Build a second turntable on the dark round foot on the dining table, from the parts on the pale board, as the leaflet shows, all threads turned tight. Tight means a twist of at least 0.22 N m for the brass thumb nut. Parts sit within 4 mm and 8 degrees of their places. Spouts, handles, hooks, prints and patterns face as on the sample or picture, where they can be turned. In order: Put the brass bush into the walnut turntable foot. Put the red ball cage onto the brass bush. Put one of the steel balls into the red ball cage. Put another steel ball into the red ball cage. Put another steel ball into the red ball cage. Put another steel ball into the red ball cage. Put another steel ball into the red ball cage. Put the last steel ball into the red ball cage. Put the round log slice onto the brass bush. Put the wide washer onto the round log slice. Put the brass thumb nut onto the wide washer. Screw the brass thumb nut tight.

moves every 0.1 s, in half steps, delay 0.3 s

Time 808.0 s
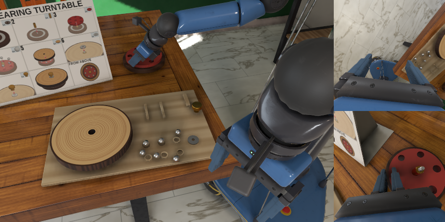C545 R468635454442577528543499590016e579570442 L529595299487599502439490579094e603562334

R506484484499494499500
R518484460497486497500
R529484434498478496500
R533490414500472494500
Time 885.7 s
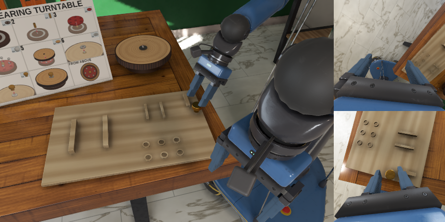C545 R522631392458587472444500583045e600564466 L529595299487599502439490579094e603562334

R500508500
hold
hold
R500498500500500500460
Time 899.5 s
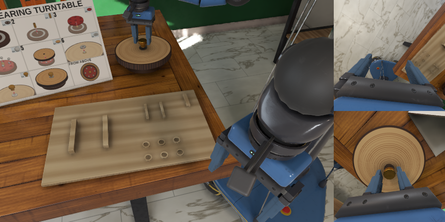C545 R478623469499600500401499511041e555567448 L529595299487599502439490579094e603562334

R500500500500392500500
R500500500500392500500
R501500501501392499500
R501498501501392499500
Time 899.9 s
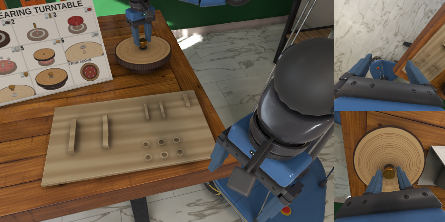C545 R477623469499600500425499434041e555567448 L529595299487599502439490579094e603562334

R500498500500392500500
R500500500500390500500
R500500500500392500500
R500500500500392500500
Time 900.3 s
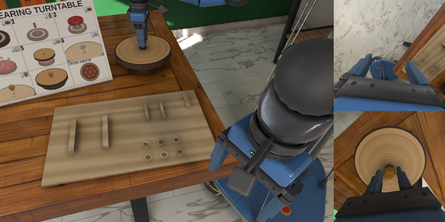C545 R478623469500600500498500400041e555567448 L529595299487599502439490579094e603562334

R500500500500392500500
R500498500500392500500
R500498500500392500500
R500500500500392500500
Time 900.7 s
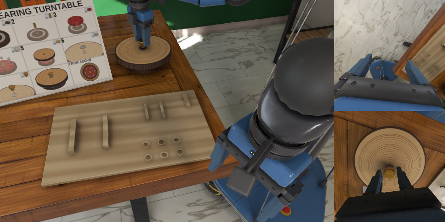C545 R478623469500600500573500431041e555567448 L529595299487599502439490579094e603562334

R500500500500392500500
R500498500500392500500
R500498500500390500500
R500500500500394500500
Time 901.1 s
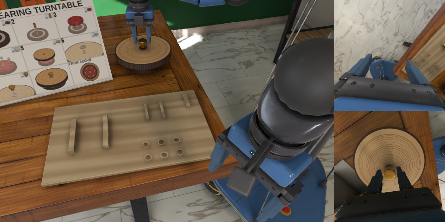C545 R477623469500600500600500508041e555567448 L529595299487599502439490579094e603562334

R501500501500408500500
R501500501500426500500
R500500500500458500500
hold
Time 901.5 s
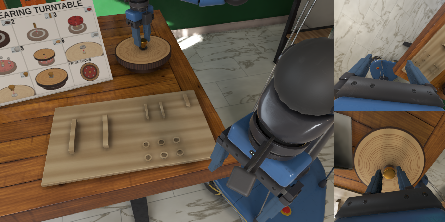C545 R477623469501600500563500578041e554567448 L529595299487599502439490579094e603562334

hold
R500498500500500500460
hold
hold
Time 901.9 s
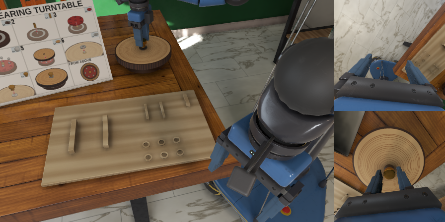C545 R477623469501600500540499591041e554567448 L529595299487599502439490579094e603562334

hold
hold
hold
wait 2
R501500499500530500500
